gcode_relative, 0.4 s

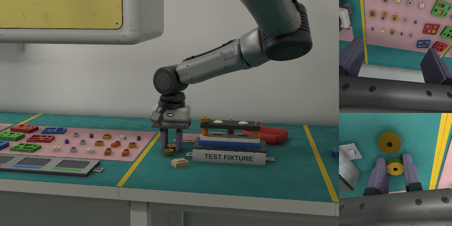R 494 -89 17, 0 0 -100, 0 100 0, 26. L 448 106 295, 0 0 -100, 0 100 0, 94. Base. Camera -658 -294 369, 96 18 -22, 18 -98 0

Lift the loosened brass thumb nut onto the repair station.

T1 G91 G1 X0.0 Y0.0 Z0.0 A0.0 B0.0 C0.0 S37.5
